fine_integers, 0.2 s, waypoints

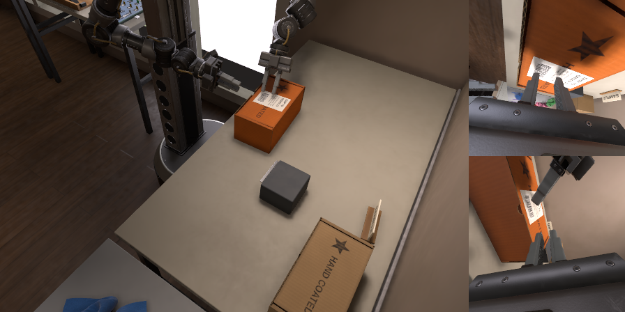R 338 -173 168, 97 15 -19, 19 3 98, 13. L 428 -99 145, 13 -60 -79, 98 21 0, 28. Base. Camera 840 -955 884, -35 54 -76, 83 55 1
33832,-17323,16850,12611,14708,12187,1300,42834,-9950,14524,16198,19928,-5560,2800,0,0,0

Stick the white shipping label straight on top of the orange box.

33855,-18772,17980,12666,14675,12112,3721,42370,-6827,17762,16238,19926,-5484,5725,1,-2,0
